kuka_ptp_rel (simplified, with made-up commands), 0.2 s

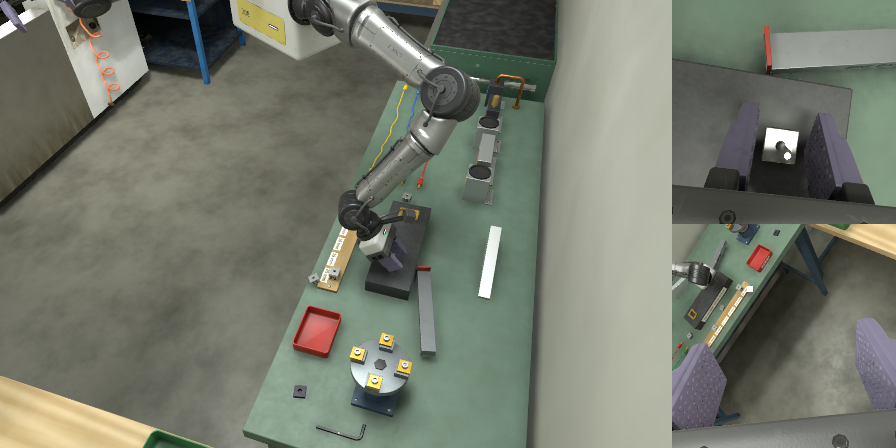R joints 82 17 -43 79 -83 86 -8, 593 -12 600, 5 79 -61, 94 -25 -25, 94. L joints -7 84 -45 105 44 -78 -22, 200 625 76, -31 55 -78, 87 49 0, 36. Torso joints 523. Base. Camera 849 1121 1026, -47 -51 -72, -73 68 -1

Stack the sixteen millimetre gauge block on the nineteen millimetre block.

L: PTP_REL {A1 -0.57, A2 5.93, A3 0.10, A4 4.94, A5 3.47, A6 0.73, A7 1.73}
L: GRIP(39.8)
